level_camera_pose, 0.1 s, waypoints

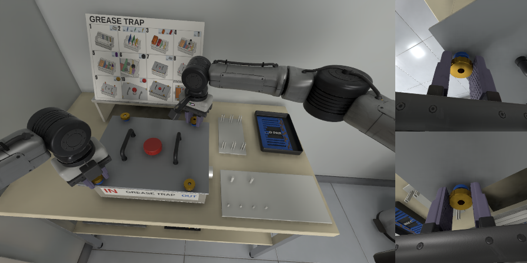R 14 435 443, 0 100 0, -90 0 43, 28. L -236 435 220, 0 100 0, 67 0 75, 27. Base. Camera 615, 4 75 66, 100 -6 0
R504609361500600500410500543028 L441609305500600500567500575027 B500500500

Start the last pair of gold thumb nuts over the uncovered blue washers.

R503609361500600500461500592000 L441609305500600500599500511000
